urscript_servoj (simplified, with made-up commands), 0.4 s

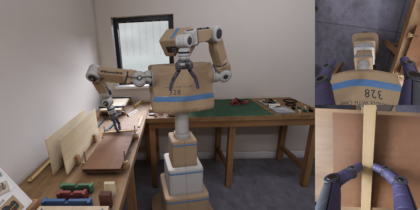R joints 18 105 -147 117 35 8 78, -125 -463 76, 4 26 -96, 99 -16 0, 16, tips 0 -17 146, 0 16 146. L joints 163 -19 -128 78 -9 77 -44, 279 -51 466, 0 0 -100, 0 -100 0, 126, tips 0 75 146, 0 -74 147. Torso joints 619. Base. Camera 1305 -304 688, -95 10 -29, 11 99 -5
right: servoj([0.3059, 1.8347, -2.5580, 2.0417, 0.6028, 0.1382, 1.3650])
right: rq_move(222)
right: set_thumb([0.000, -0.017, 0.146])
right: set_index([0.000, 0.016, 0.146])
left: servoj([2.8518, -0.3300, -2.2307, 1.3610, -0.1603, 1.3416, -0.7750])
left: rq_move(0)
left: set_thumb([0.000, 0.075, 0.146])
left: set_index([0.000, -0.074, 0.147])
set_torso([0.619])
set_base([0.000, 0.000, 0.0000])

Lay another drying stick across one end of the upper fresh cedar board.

right: servoj([0.2712, 1.7867, -2.5498, 2.0290, 0.6483, 0.1108, 1.3846])
right: rq_move(252)
right: set_thumb([0.000, -0.008, 0.143])
right: set_index([0.000, 0.002, 0.141])
left: servoj([2.8522, -0.3302, -2.2311, 1.3590, -0.1603, 1.3439, -0.7753])
set_base([0.000, 0.000, -0.0001])
